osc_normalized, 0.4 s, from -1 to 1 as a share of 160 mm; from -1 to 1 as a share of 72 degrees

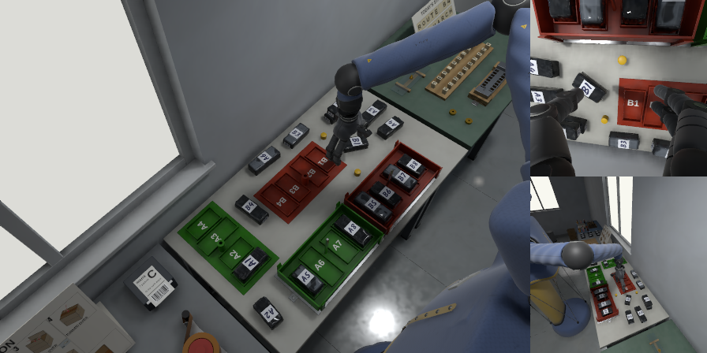R 720 -335 133, 0 -11 -99, -10 99 -11, 117, tips 0 -70 177, 15 69 178, -15 70 178. Base. Camera 153 425 1402, 44 -31 -84, -64 -76 -6

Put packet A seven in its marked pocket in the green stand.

[0.491, -0.423, -0.003, 0.034, 0.005, -0.006, -0.54, 0.000, 0.000, 0.000, 0.000, 0.000, 0.000, 0.000, 0.000, 0.000, 0.000, 0.000, 0.000]
